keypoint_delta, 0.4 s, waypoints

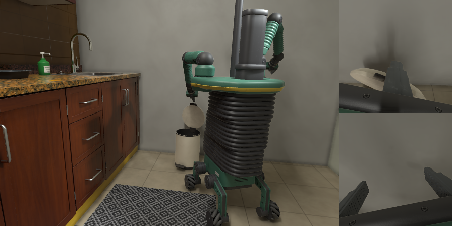R 862 55 1966, 2 51 86, 100 0 -2, 110. L 251 348 2130, 25 67 70, 94 0 -34, 0. Base. Camera 992, 0 22 98, 100 -1 0

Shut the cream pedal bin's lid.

R500500500 L495521492501499501501499501 B500500500
